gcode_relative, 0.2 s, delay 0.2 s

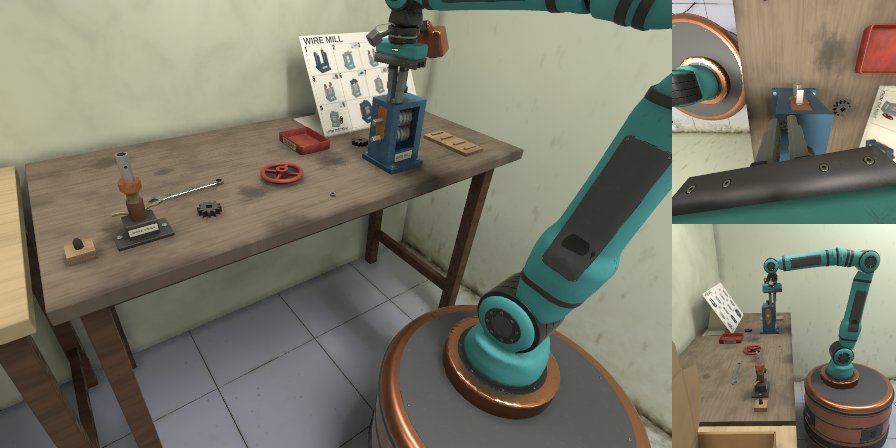R 452 206 992, 0 0 -100, 79 62 0, 12. Base. Camera -460 533 1257, 81 -18 -55, -18 -98 4

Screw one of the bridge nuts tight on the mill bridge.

G91 G1 X0.0 Y0.0 Z0.0 A-0.1 B-0.2 C-23.8 S0.0
